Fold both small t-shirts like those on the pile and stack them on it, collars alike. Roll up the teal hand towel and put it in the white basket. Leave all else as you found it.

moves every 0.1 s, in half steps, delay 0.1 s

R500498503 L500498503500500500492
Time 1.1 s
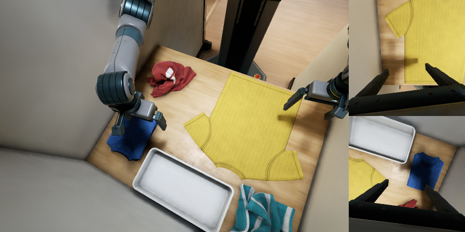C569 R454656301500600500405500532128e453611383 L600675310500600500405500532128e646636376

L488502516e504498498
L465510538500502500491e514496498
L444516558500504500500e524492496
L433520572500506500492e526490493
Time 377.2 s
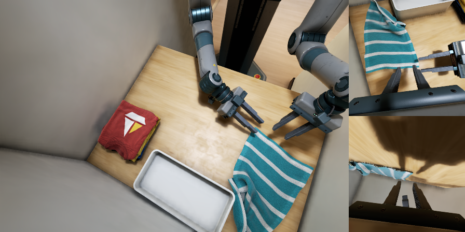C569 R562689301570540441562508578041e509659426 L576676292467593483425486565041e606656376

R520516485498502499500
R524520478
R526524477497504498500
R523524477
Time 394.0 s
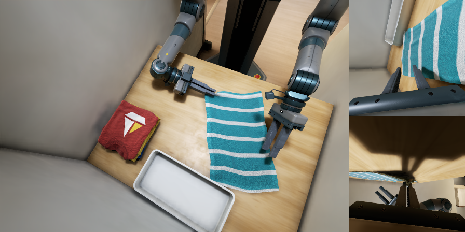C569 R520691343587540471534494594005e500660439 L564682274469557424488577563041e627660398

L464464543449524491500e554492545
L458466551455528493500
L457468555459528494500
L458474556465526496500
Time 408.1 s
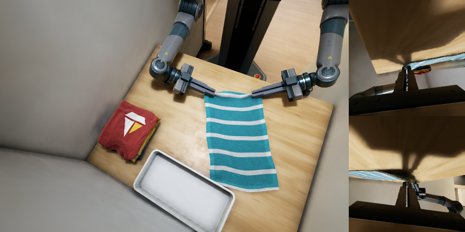C569 R520690343587540470534495594005e498660439 L563696341408539496503496400005e647653425

R476448482494504498500 L476430459504514498500
R473440476492506497500 L474420452506516499500
R471436475492506497500 L473418451504516501500
R470434474492506497500 L468416450504516501500e493508398
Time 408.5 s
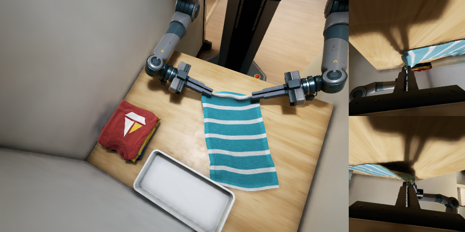C569 R516682339586538467537497593005e495660439 L559686335408540503496498400005e648655415

R470434474492506497500 L468416450504516501500e487506396
R471432472495506496500e470496479 L467416449504516501500e483504392
R469430471495506496500e458494482 L467416449503516502500e481500388
R467424467497506495500e453492479 L465414444503518502500e476496385
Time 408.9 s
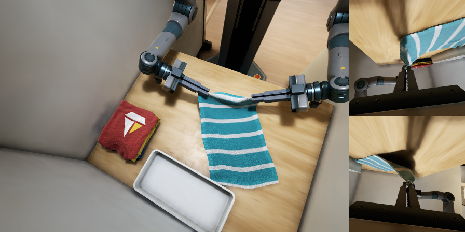C569 R512673336586536463539500592005e492659436 L555675327409539511488500401005e647656399

R466420466495506493500e459492471 L463412440502518504500e471492378
R463414463495506493500e467492461 L458410437502518504500e463488375
R462410460495508493500 L454406436501518506500e459482371
R461408459496508492500 L455406434501518506500e453476372
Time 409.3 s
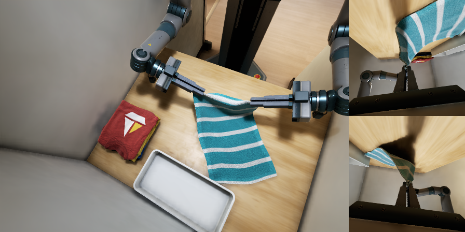C569 R507662330585533460542500591005e485658432 L549662318409538520479501402005e643655381

R462406458498508493500 L454404436499520507500e449468371
R462406458498506493500 L455406434499518507500e445464376
R464406459498506493500 L454406436499518507500e444458380
R464410459495506493500 L455410437501516506500e444454387
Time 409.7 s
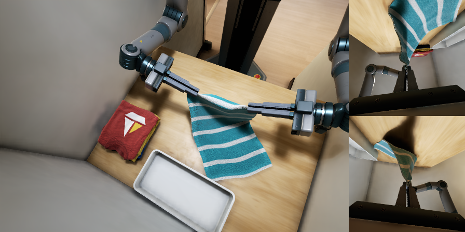C569 R500646323585529456546500589005e481656424 L541646307411534530468500405005e636651362

R466414458495506493500 L458412440502516507500e444450393
R468416460495506493500 L460414441502516507500e444448400
R469416458497506495500 L462416442504514508500
R469414458497506495500 L460414441504514508500
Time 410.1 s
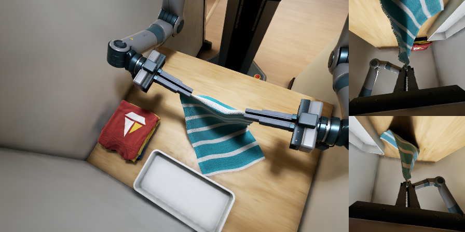C569 R495633316584526453549500587005e476654416 L535633297413531538460500408005e628644346

R468412457497506495500 L460414441504514508500
R468414457497506495500 L460412441504514508500
R470416457498506496500e471466437 L463416443504514508500e460418408
R472424461498506496500e476468440 L467422449503512510500e466418417
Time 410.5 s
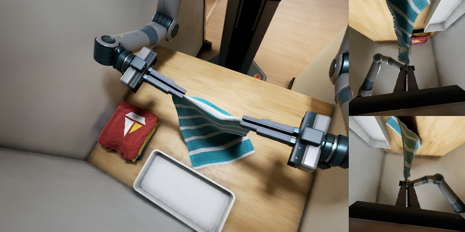C569 R490621309584523450551500586005e471650407 L529621287415526546453501412005e619635331

R477432464e479470446 L472432455504512508500
R483446474497504498500e483476456 L480446464502508507500
R488460480 L484460475502506504500
hold
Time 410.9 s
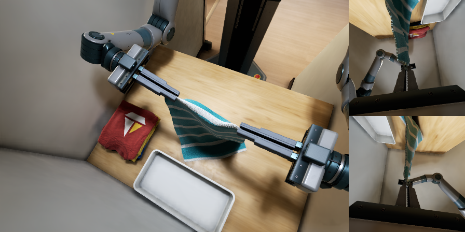C569 R486611303583521448553500585005e467645399 L524611280417522551448500415005e614624320

R497486498
L500494500
hold
hold
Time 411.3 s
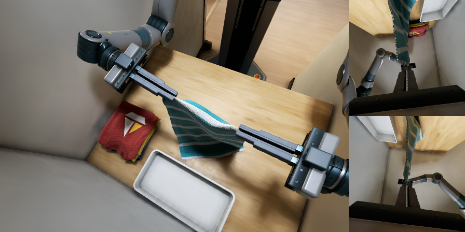C569 R486609302583521448553500585005e467644397 L523609279417521552447500415005e613621318

R502498501
hold
hold
hold
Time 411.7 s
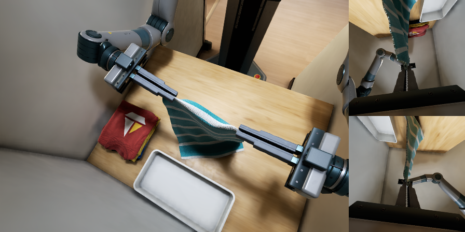C569 R486609302583521448553500585005e467644397 L523609279417521552447500415005e613621318

R503498502
hold
hold
hold
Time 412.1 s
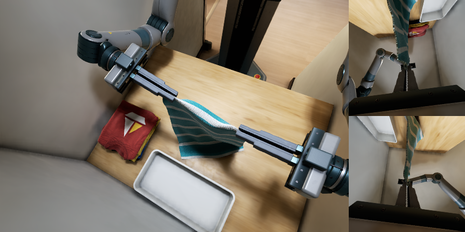C569 R486609302583521448553500585005e467644397 L523609279417521552447500415005e613621318

R502498501
hold
hold
hold
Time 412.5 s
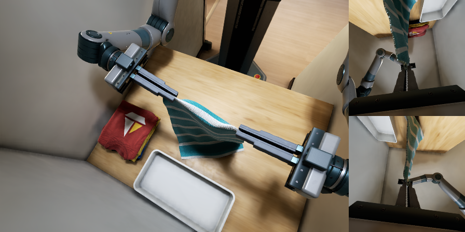C569 R486609302583521448553500585005e467644397 L523609279417521552447500415005e613621318

hold
hold
hold
hold
